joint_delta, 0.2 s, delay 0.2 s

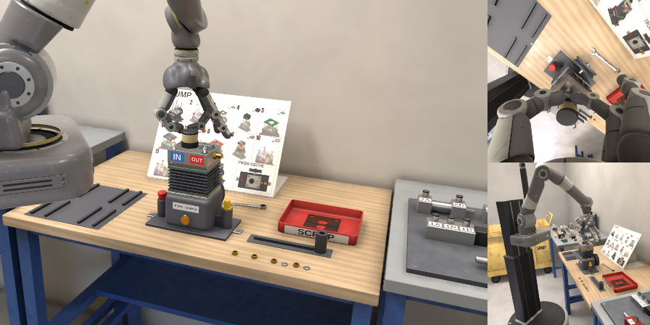R joints 9 30 52 117 -47 56 51, 443 264 1016, 0 0 -100, 100 -8 0, 7, tips 0 -18 158, 30 95 176, 0 13 160, -30 101 174. Torso joints 821. Base. Camera 46 -879 1354, 42 85 -33, 90 -43 4

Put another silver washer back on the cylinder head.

R499504495503498490506493t500503498i500500500m500494497r500507496 B500500500
